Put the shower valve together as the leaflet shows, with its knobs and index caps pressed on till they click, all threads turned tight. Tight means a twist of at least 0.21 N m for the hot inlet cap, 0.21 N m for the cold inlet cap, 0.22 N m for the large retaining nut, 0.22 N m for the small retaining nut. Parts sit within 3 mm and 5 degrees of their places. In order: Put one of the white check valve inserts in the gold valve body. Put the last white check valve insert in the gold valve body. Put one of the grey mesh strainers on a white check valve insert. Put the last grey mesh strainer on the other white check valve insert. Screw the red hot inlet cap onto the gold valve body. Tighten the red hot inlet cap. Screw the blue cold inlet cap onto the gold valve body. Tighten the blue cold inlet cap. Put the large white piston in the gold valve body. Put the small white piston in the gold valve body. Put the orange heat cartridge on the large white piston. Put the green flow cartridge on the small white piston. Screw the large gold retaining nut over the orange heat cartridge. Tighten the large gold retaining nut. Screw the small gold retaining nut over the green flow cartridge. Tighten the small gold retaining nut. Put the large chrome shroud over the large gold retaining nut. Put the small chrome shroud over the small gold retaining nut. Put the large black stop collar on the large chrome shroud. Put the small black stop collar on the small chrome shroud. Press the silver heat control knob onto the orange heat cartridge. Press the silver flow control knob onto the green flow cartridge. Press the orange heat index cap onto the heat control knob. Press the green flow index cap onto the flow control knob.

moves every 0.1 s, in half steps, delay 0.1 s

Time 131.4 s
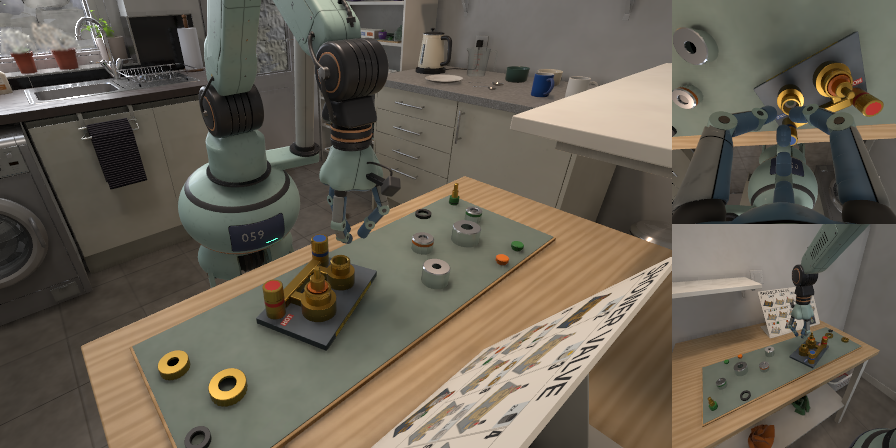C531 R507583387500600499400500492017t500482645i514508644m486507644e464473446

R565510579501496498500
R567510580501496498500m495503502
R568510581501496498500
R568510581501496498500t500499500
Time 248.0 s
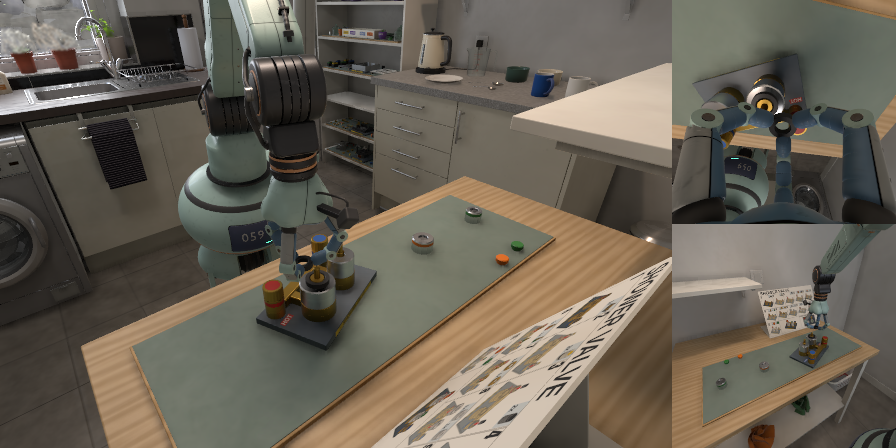C531 R490585368500600499405500467024t500479631i517509631m482510632e461477437

R552506581503490499500
R541508564503492499500
R527508543503494499500
R513504523
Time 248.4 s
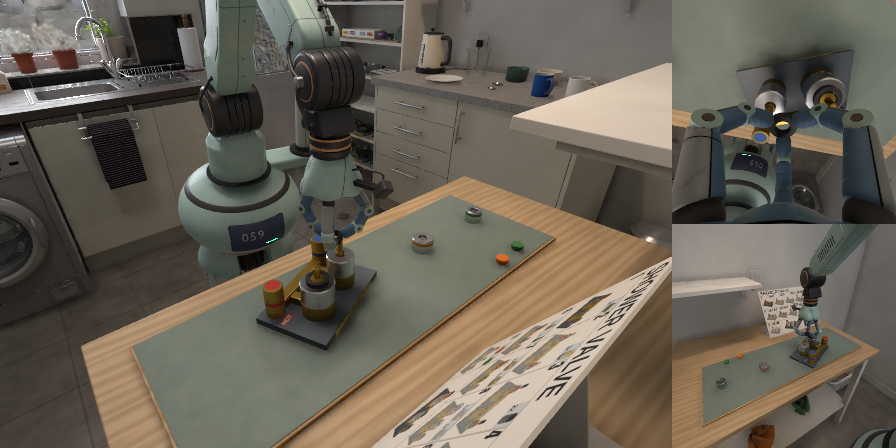C531 R501586385500600499408500460024t500479631i517509631m482510632e463473446

R503500506500498500500
R500500500t500504499i493496496m507495496
R501500498501500498500
hold
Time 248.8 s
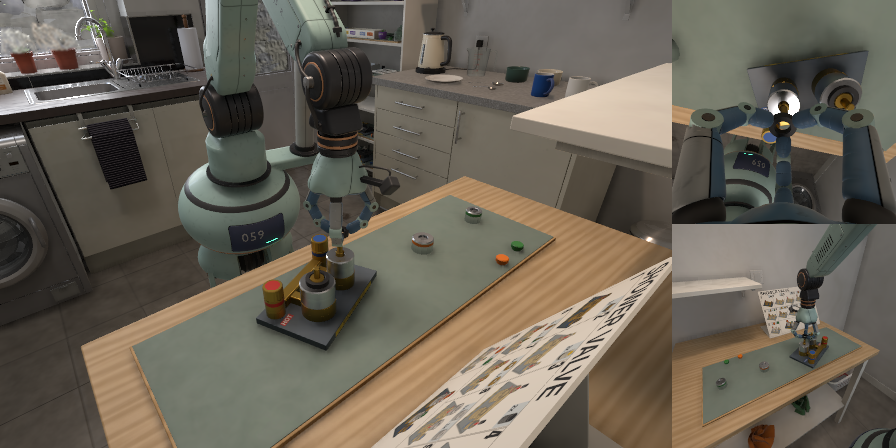C531 R503586388500600499409500458024t500479631i517509631m482509632e463472447

hold
R497504501
R496508500
R496510498
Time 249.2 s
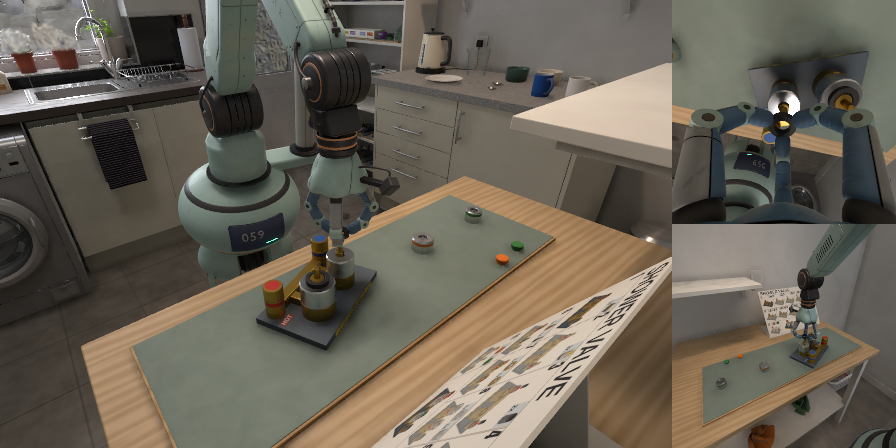C531 R503587388501600500409501458024t500478632i517509631m482509631e463473446

R498512499
R500516500
R502518501
R500520500
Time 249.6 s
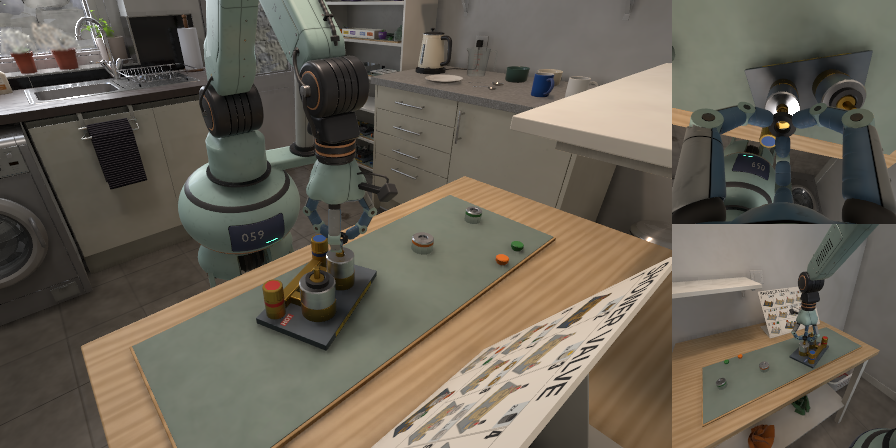C531 R502589388501600500409501458024t500478632i517509631m482509631e464473445

R499522502
R500520500
R500516500
R500512500
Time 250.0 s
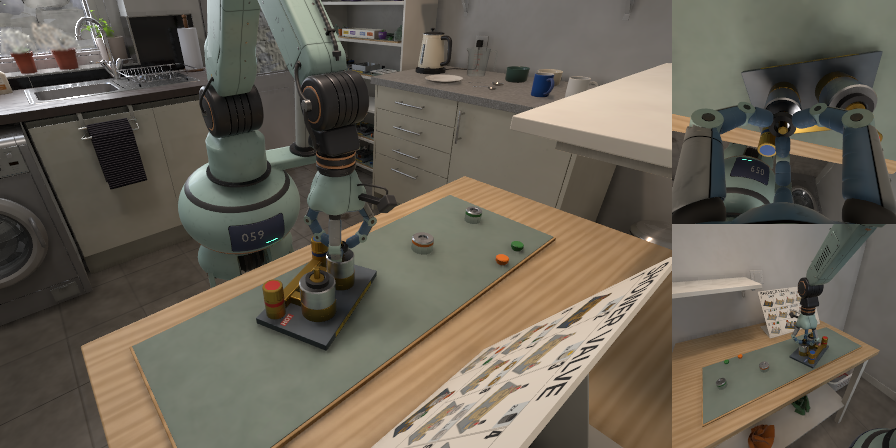C531 R502594388501600500409501458024t500478632i517509631m482509631e465475443

R500508500
R500506500
R500504500t500504498i495497497m506498497
Rt500501499i498499499m502499499
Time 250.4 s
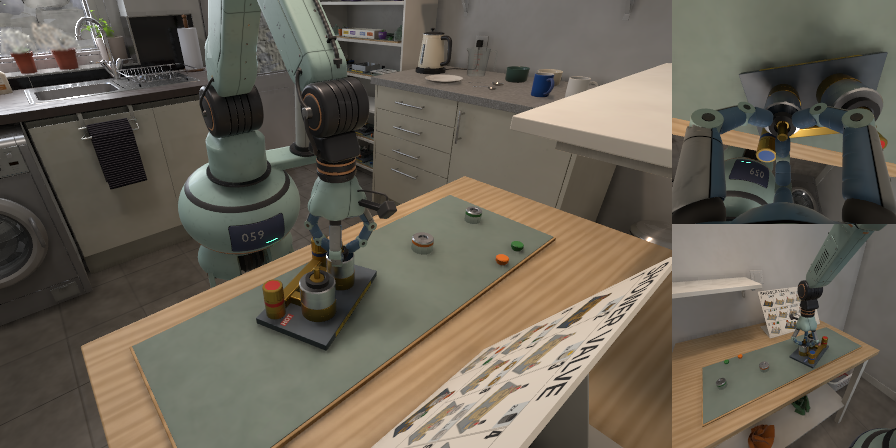C531 R502596388501600500409501458024t500478632i517509631m482509631e466475442

Rt500499500i501501500m499500500
Rt500497500i503502500m497501500
Rt500495500i504503500m496502500
hold
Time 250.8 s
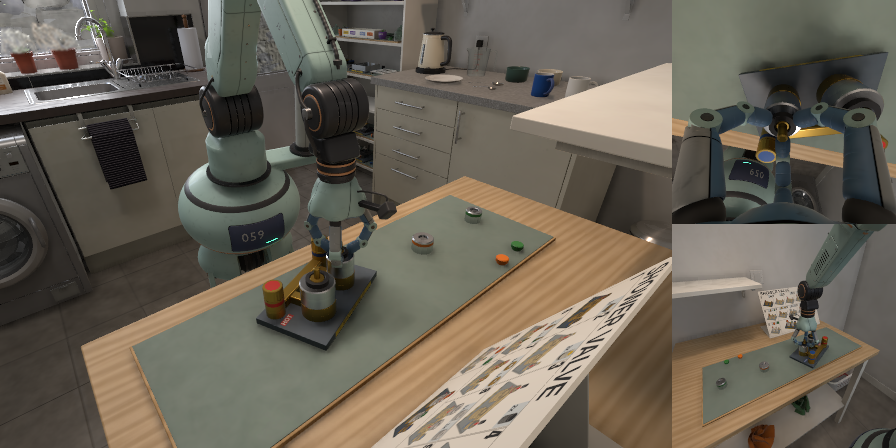C531 R502596388501600500409501458027t500477632i518510632m481509632e466476442

hold
hold
hold
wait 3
R500478500t500494503i508505504m492505504
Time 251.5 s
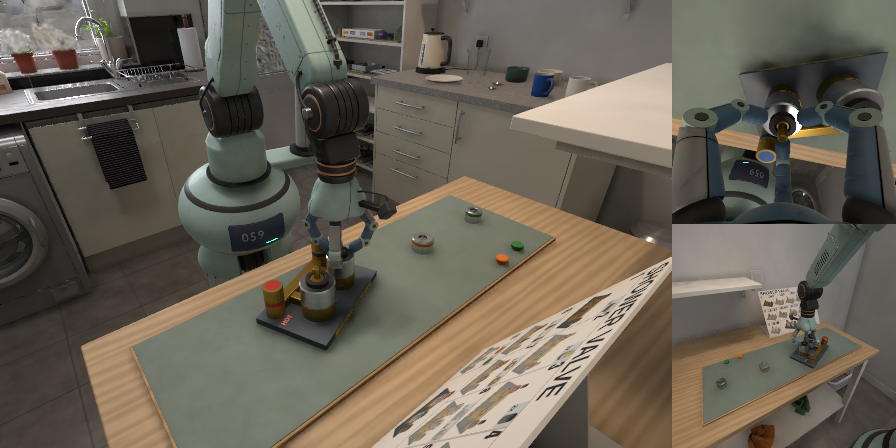C531 R502596388501600500409501458035t500472632i521512632m478511632e466476442

R503454504t500492504i509505504m492506504
R523452516
R545466530499500502500t500497502
R564494542
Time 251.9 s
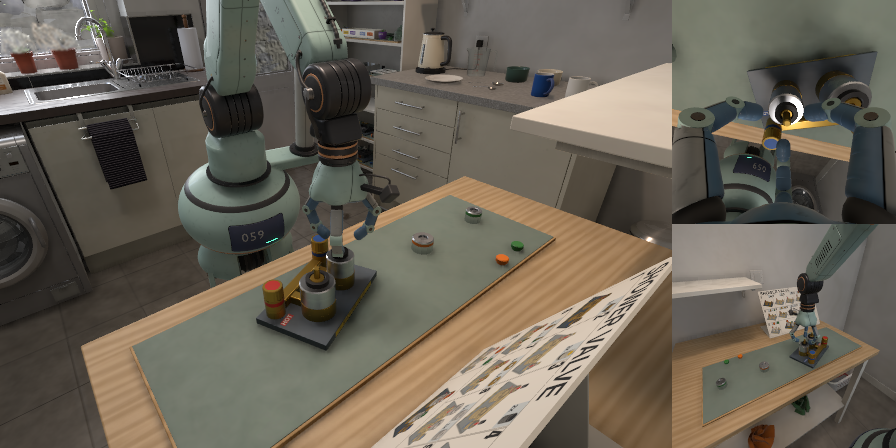C531 R504589390501600500409501458051t500466636i529516635m471516635e464473446

R575522550
R576536553
R576538553
R576538553
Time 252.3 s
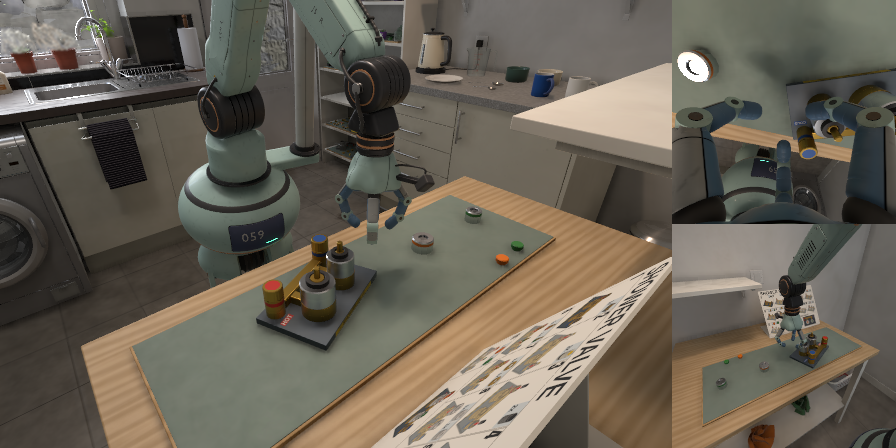C531 R520591400500600499409499458053t500465637i530517636m470517636e470475447

R577538551
R576538553502500501500
R572536551
R558530539
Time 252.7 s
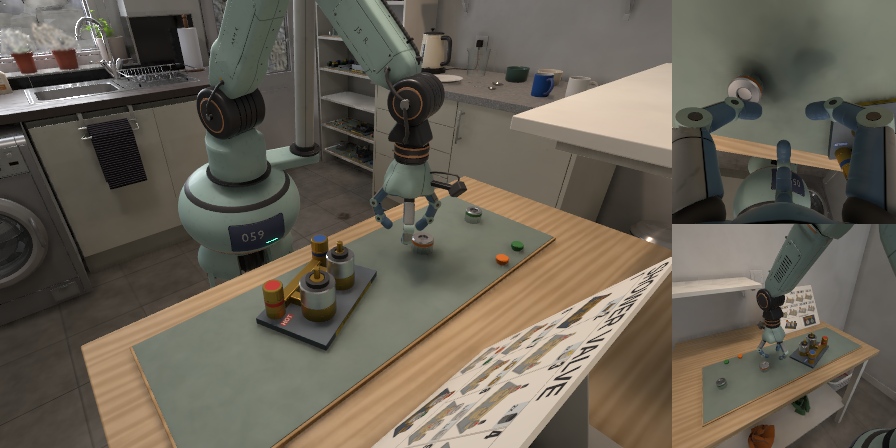C531 R536600412499600500409499458053t500465637i530517636m470517636e482480447

R538522527
R518512514
hold
hold
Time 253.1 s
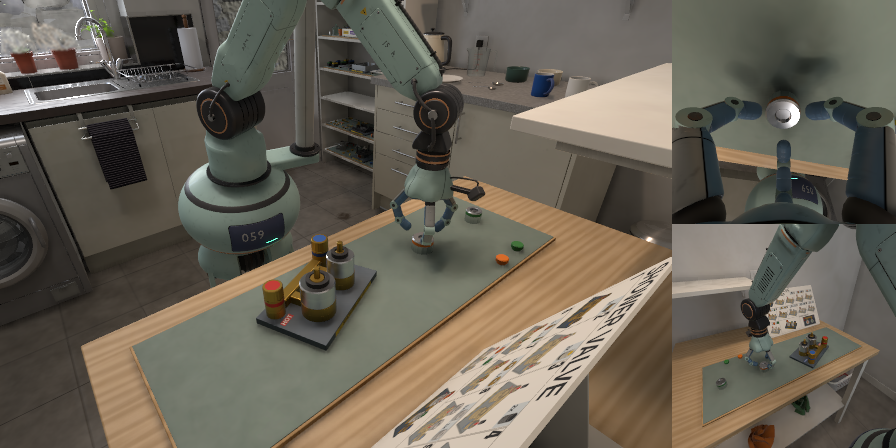C531 R546605418498600500409499458053t500465637i530517636m470517636e489484447

hold
R500512500499500497500
R501524498
R499530497501500498500
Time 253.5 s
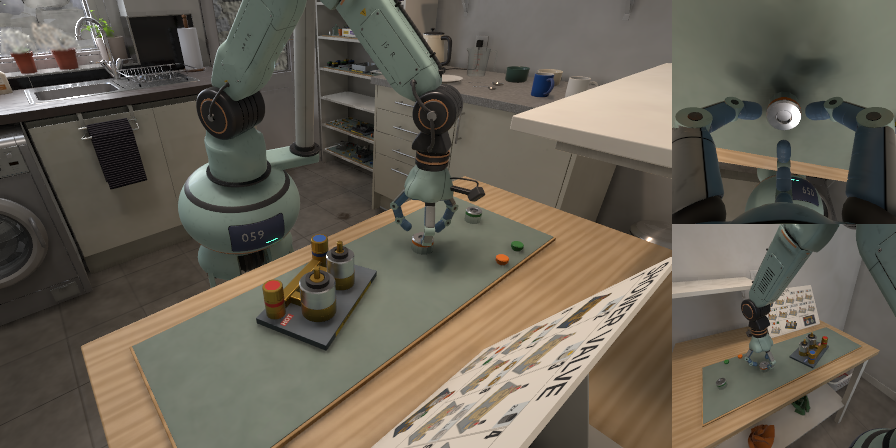C531 R546606418500600500409500458053t500465637i530517636m470517636e489484447

R501528498
R500522500
R500512500
hold
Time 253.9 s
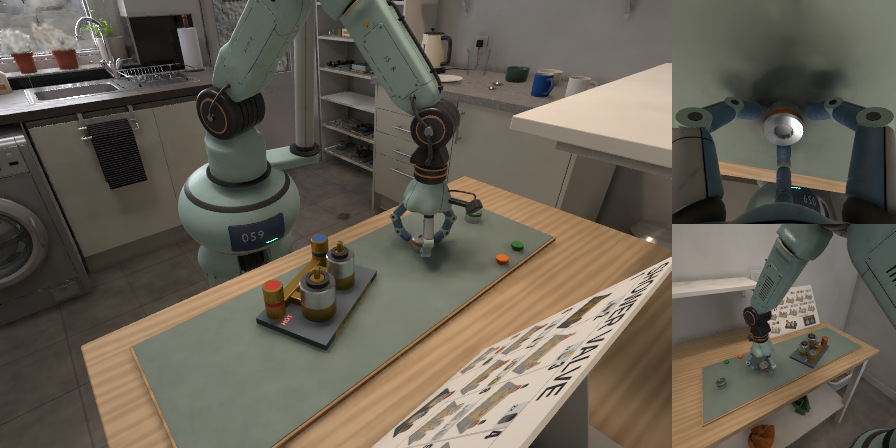C531 R546612418500600500409500458053t500465637i530517636m470517636e491487445

hold
Rt500504497i496498497m504498497
Rt500506496
Ri496498497
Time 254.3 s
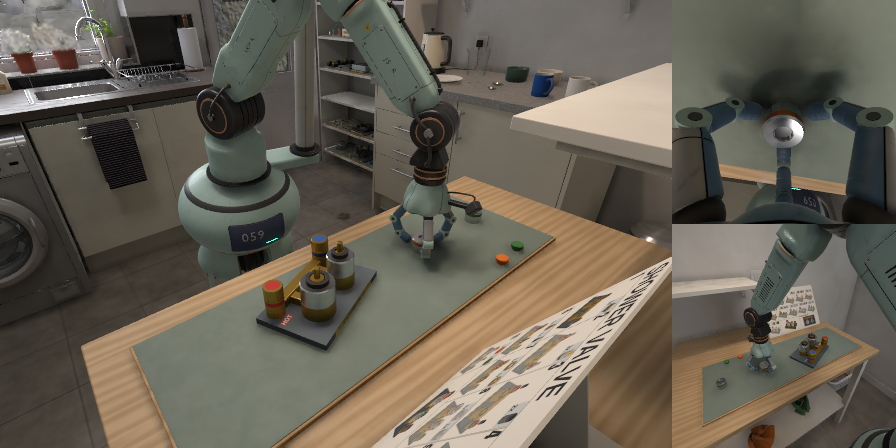C531 R546612418501600500409500458049t500467635i528516634m472516634e492487445

Ri497498499m503498499
Ri495497500m505497500
hold
Rt500497501i499500499m501500499
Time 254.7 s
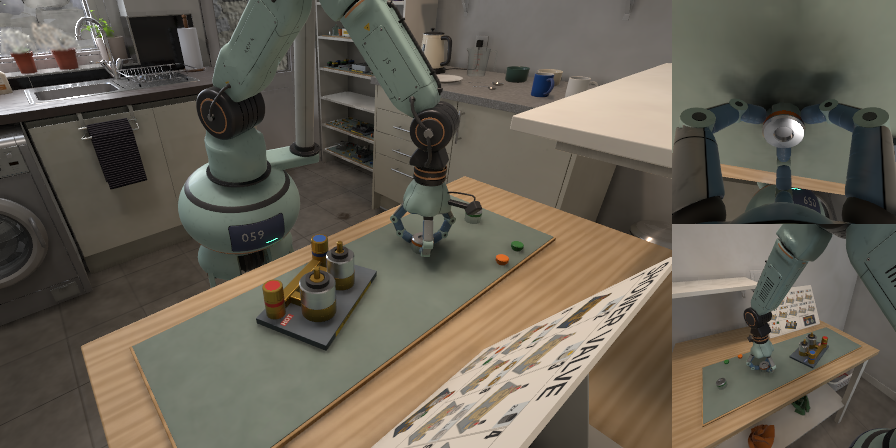C531 R546612418501600500409500458041t500470633i525514633m475514633e492487445

Rt500504499i492496495m508496495
R500502500t500511495i484492489m516492489
Rt500516492i479488485m521489485
Ri480489487m520489487
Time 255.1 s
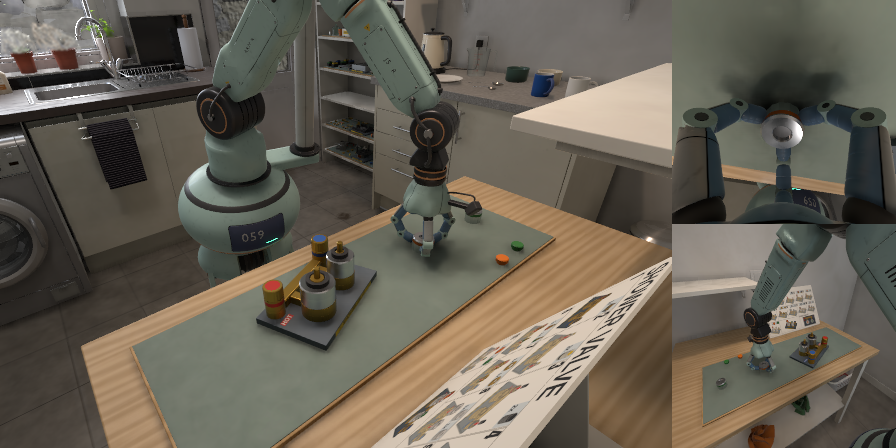C531 R546612418501600500409500458038t500471633i523513631m477512631e492487445

Rt500513493m519490488
hold
hold
R496478498
R490458493
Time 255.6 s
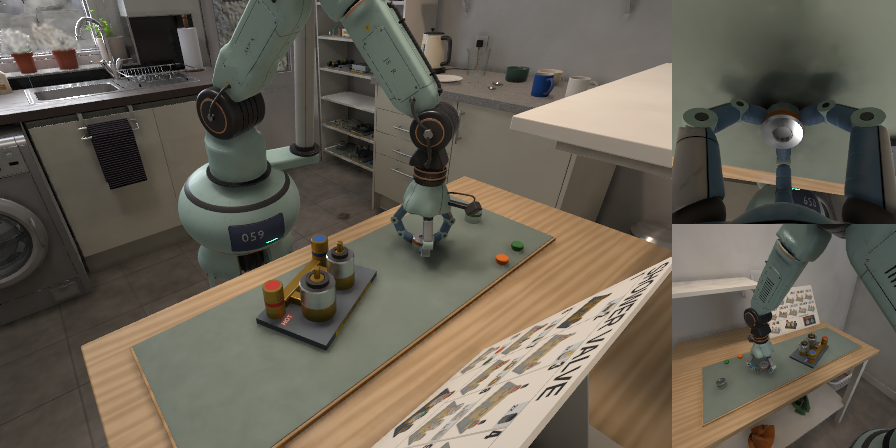C531 R546612418500600500409500458038t500472632i523513631m477512631e492487445

R467450469
R441450444
R430448436
R431448437
